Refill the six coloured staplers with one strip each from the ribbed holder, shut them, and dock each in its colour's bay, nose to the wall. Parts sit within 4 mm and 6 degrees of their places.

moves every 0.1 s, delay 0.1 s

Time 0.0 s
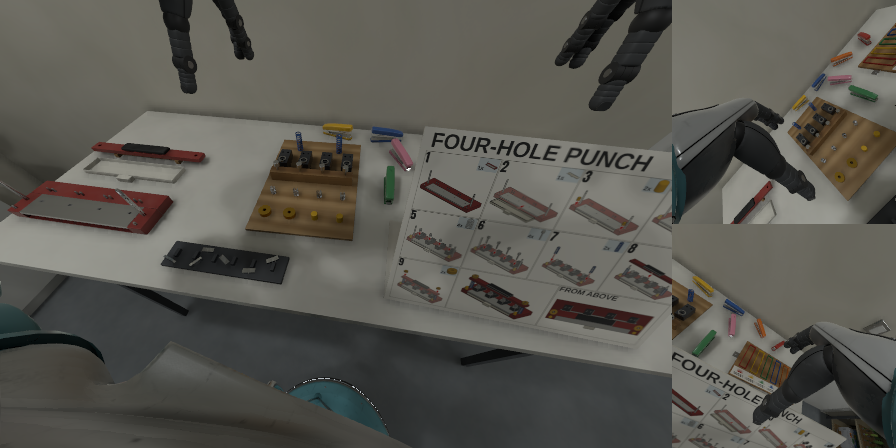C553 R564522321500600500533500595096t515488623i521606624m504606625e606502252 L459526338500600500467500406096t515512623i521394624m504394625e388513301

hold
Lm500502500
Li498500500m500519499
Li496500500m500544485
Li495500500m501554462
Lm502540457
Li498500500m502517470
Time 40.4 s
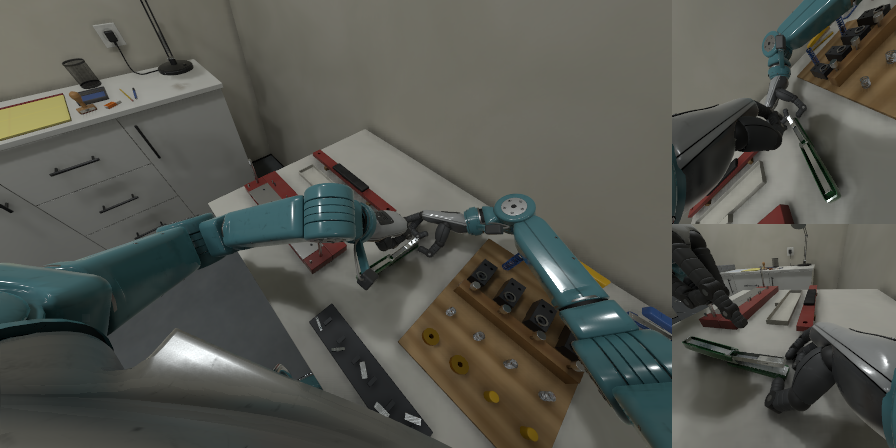C553 R545620326441571461444499583021t517521607i517572608m507543574e592583256 L522601312508600505418509444000t527418589i523387621m507457574e433586307

hold
Rt501505500i501495500 L499500499501504500500t494526524i493511503
L498501498501508500500t488561536i492516504
Ri501495500 L496501497501513500500t489557530i494515503
Rt500502500i500495500 L496501497502517500500i498510500
Rt500502500i500495500 L495501497502518500500t498515502e484489506
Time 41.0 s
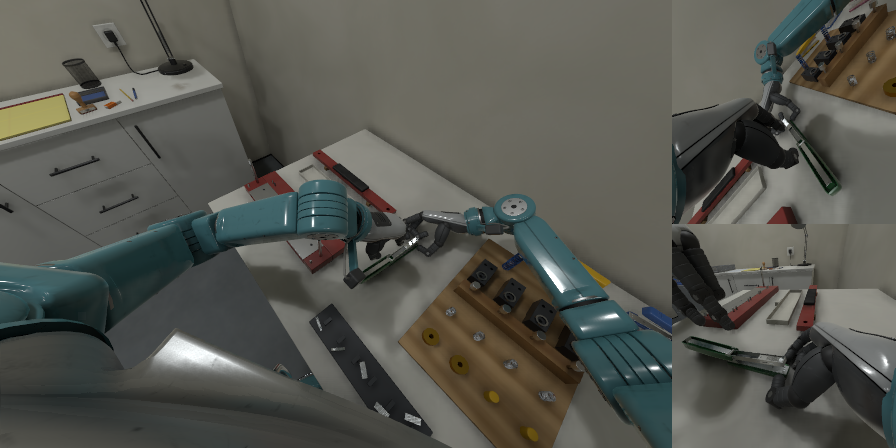C553 R545621326441571461444499583013t517526607i518566608m507543574e592583256 L521602311508599506409510461027t516475624i515408627m507457574e428584308

Rt500502500i500495500 L495501496502518500500t499508500
Rt500503500i501495500 L495501496502519500500t500505500i501505499
Rt500501500i500499500 L496501496502519500500t500499500i501509500
Rt500503498i501497498m500500499 L496501497502518500500t500498500i500510500
Rt500506497i501493496m500500497 L495501497502518501500t500497500i500511500
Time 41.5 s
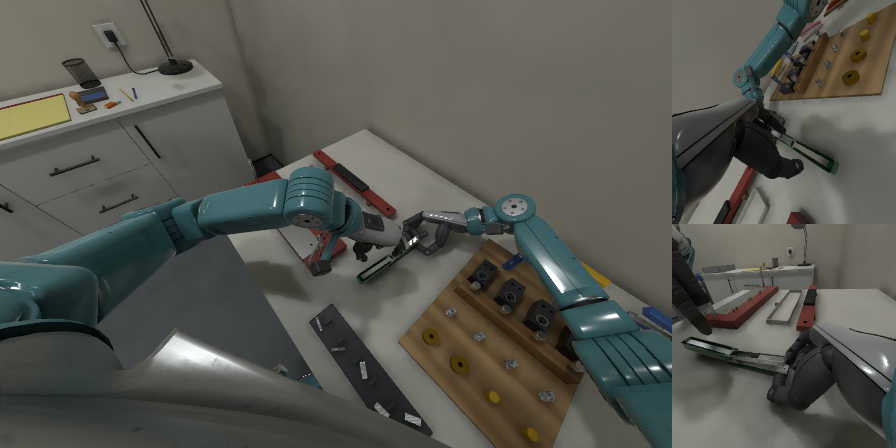C553 R545620326441571461444499583009t517528607i518562608m507543574e592583256 L519602309511599507401511495027t515480625i515419626m507457574e421578310

Rt501509496i502491495 L495501496502519501500i500501500
Rm500500497 L496501496502519500500t500491498i500506499m500500498
Rt501510496i502488495m500500497 L495501497502518501500t500499500m500499500
Rm500500497 L495501496502518501500t500496499i500508499m500500499
R500501500m500500497 L496501496503518501500t500504500i500501500m500500501
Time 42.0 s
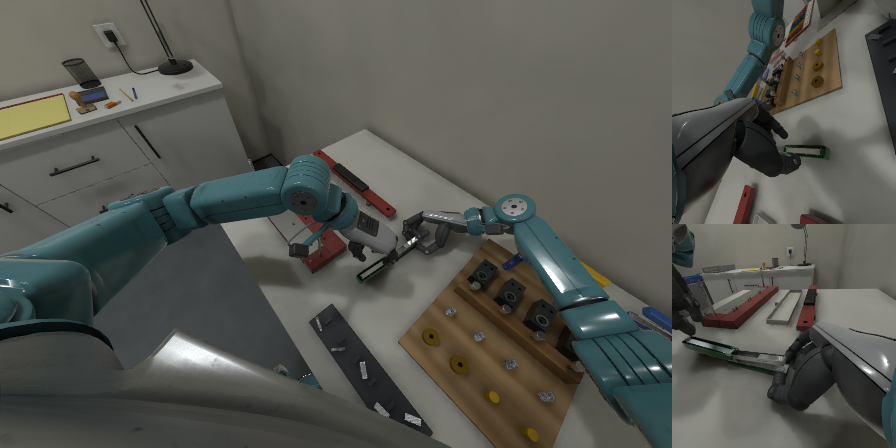C553 R545620326441571461444499583008t518530607i518562609m507544569e592583256 L516602307512599508405509529018t515475624i515428625m507456573e419574313

R500503500 L496501496503519501500t500503500
Rm500500497 L496501496502519501500
L495502497502518501500
Rm500500497 L495501497503518501500
L496501496503519501500
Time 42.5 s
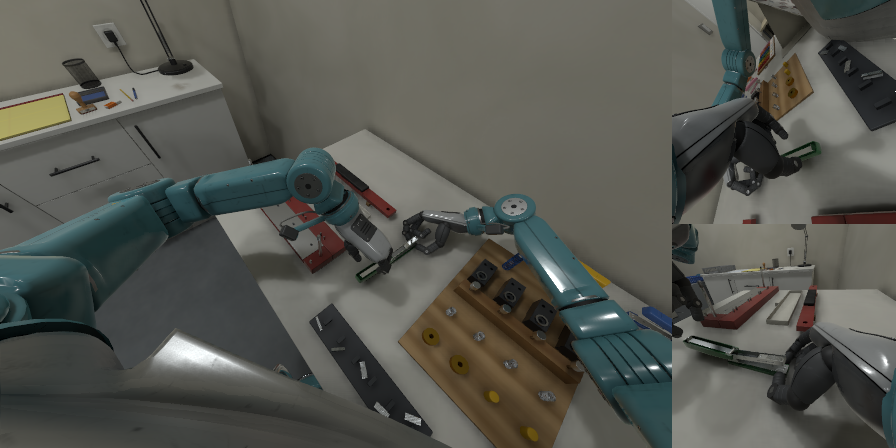C553 R545620326441571461444499583008t518529607i518562609m507544565e592583256 L514603305513599509421505561021t515478624i515427625m507457574e421571315

L496501496503518501500
Rm500501499 L496503497503518501500
L497511499502515501500
L500519500502511501500
L502523501501506500500
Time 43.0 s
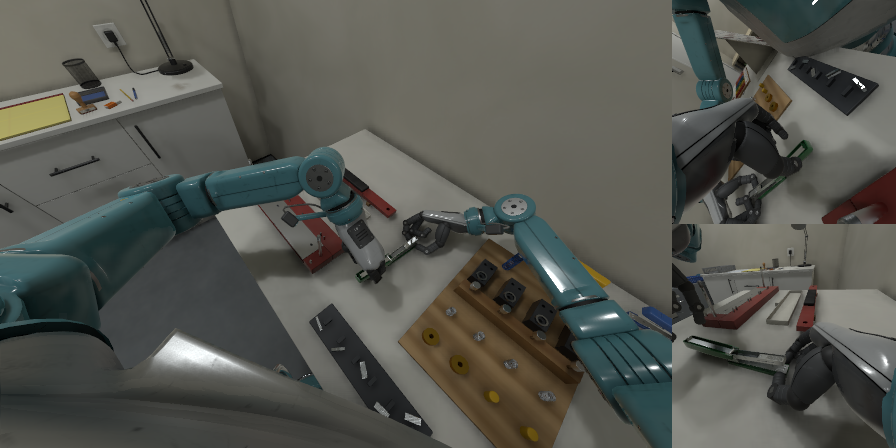C553 R545620326441571461444499583009t518529607i518562609m507545563e592583256 L512608303514598510442500581021t515478624i515427625m507457574e424572316

L503521502
L501513501
hold
hold
hold
Lt500496500i500504500
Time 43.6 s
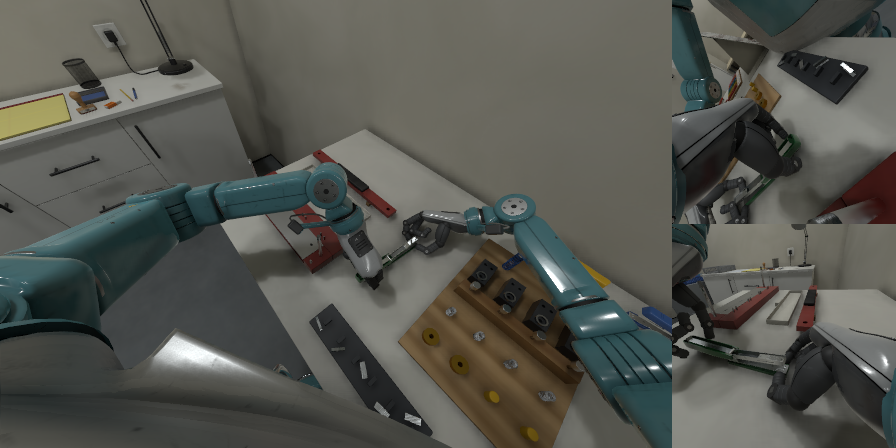C553 R545620326441571461444499583009t518529607i518562609m507545563e592583256 L513614304515598510443500582021t515478624i515427625m507457574e425574314

hold
hold
Lt500497500i500504500
hold
Lt500497500i500504500
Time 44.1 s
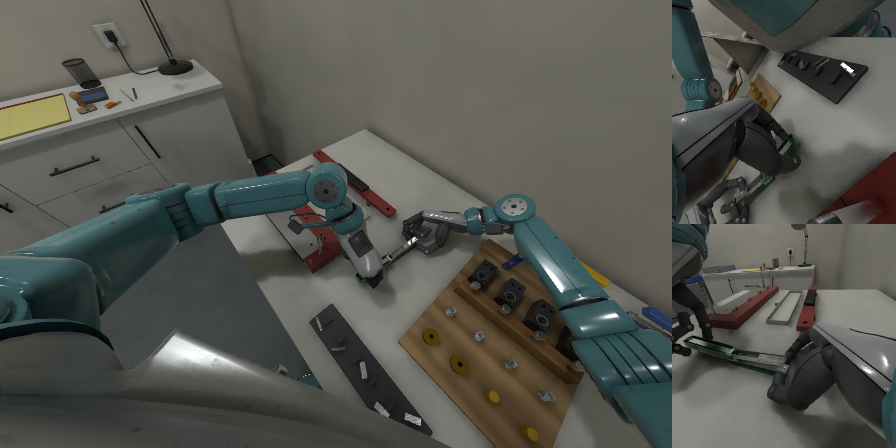C553 R545620326441571461444499583009t518529607i518562609m507545563e592583256 L513613304515598510443500582013t515473624i515433625m507457574e425574314

Lt500497500i500504500
Li500504500
Lt500497500i500504500
Lt500497500i500504500
Lt499497500i500504500
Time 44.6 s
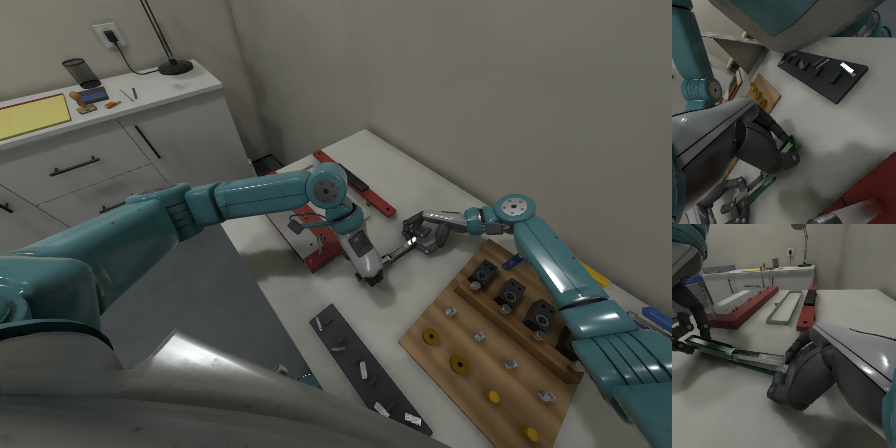C553 R545620326441571461444499583009t518529607i518562609m507545563e592583256 L513613304515598510443500582007t516469624i515438625m507457574e425574314

Lt500497500i500499500
Lt500495499i501506498m500500499
Lt501489497i502513496m500500497
Lt502484494i503518493
Lm500500497
L501499501499501502500t502483494i503517494m500500497
L502497501497501505500m500500497
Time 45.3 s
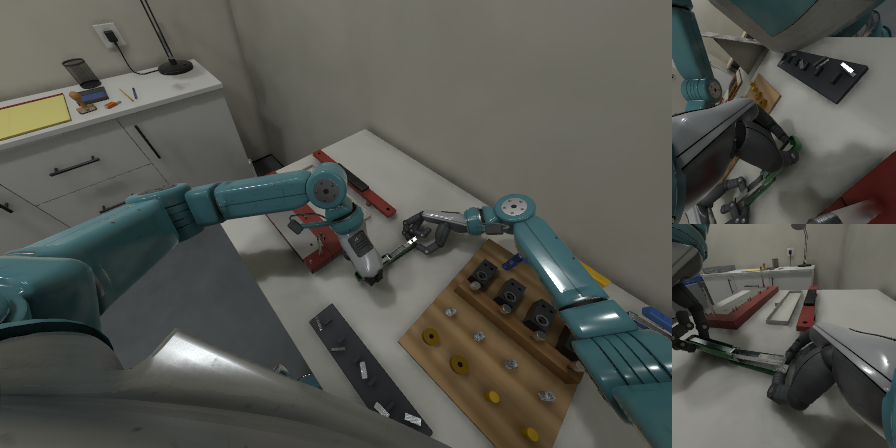C553 R545620326441571461444499583009t518529607i518562609m507545563e592583256 L513613304515598510443500582004t515468624i516441625m507456571e426574315

L502495501495500508500m500500497
L502493502493499511500
L503492502491500513500m500500497
L504492502491500513500
L505491503492500512500m500500497
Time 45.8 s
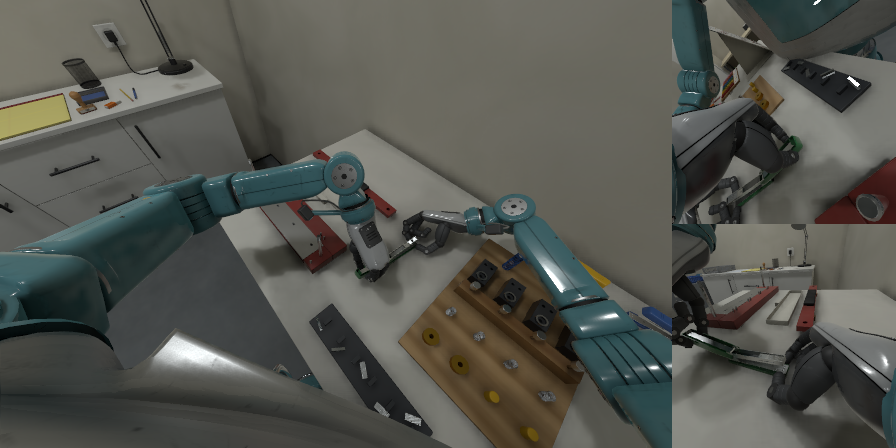C553 R545620326441571461444499583009t518529607i518562609m507545563e592583256 L513610304496600497443500582004t516468624i516441625m507456566e436570318

L505488504493500511500
L507484505496500507500
L510481507499500502500m500499498
L513480509502500498500
L515482511503500496500
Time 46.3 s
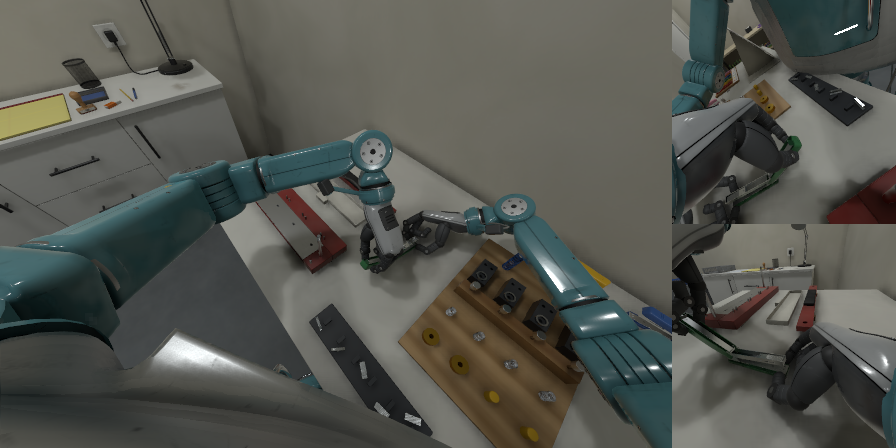C553 R545620326441571461444499583009t518529607i518562609m507545563e592583256 L517602307484598489443500582004t516468624i516441625m507456563e446565320

L517485512504500495500
L518488513504500494500
L519492514504500494500e512490502
L520495514504500495500
L521499514504500495500
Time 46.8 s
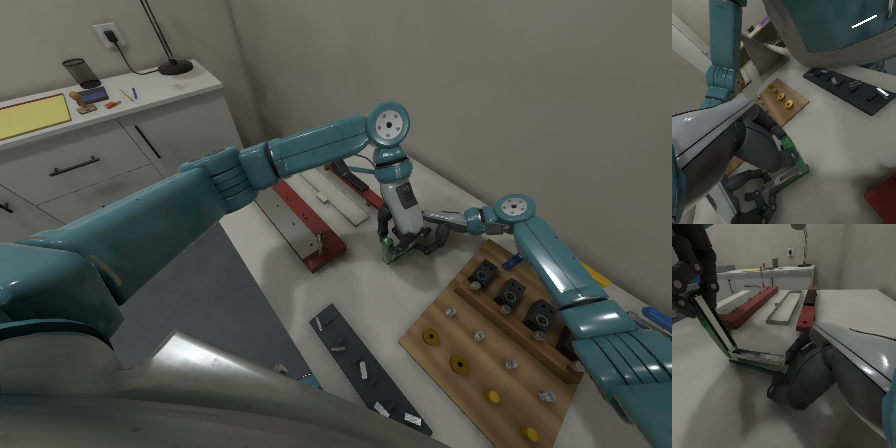C553 R545621326441571461444499583009t519529607i518562609m507545563e592583256 L527595314493600496444500583004t516468624i516441625m507455562e453560321

Rt499510495i502489494 L521503514504500495500
L519507514503500496500
L519510513
L518514513
L516517512
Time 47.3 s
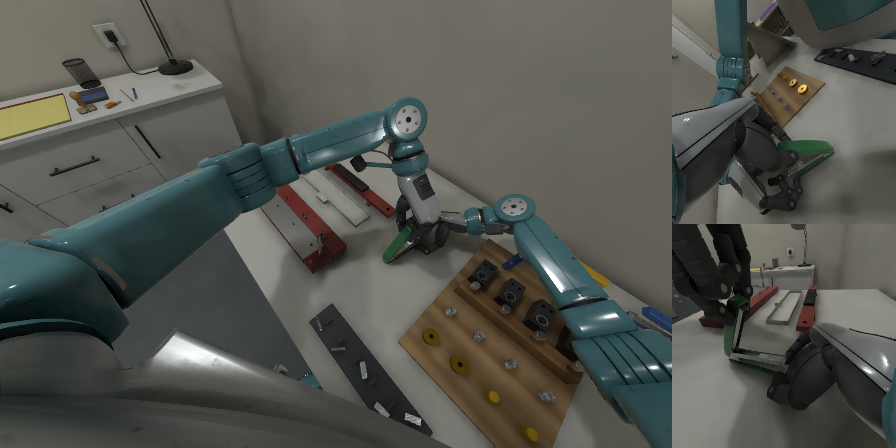C553 R545621326441571461444499583009t519529607i518562608m507545563e592583256 L538599321499600500444500583004t516467624i516441625m507455562e463559319

L513519510
L510519507501499499500
L507518505
L505515504e508500498
L503511503e506497500
